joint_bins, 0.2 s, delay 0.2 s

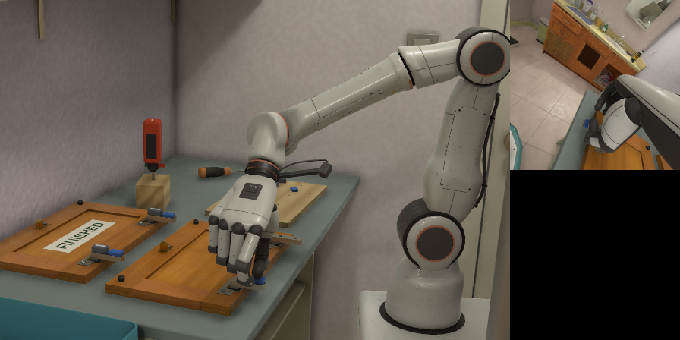R joints -3 -16 135 31 68 -119, 394 175 847, 3 10 -99, 23 97 10, 11, tips 24 44 154, 25 90 156, 9 62 105, -14 57 94, -30 55 84. Torso joints 317. Camera 274 1383 1391, 10 -96 -26, -99 -11 3

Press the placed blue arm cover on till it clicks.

128 130 129 130 126 126 21 128 128 128 128 128 128 128 128 128 128 128 128 128 128 128 128
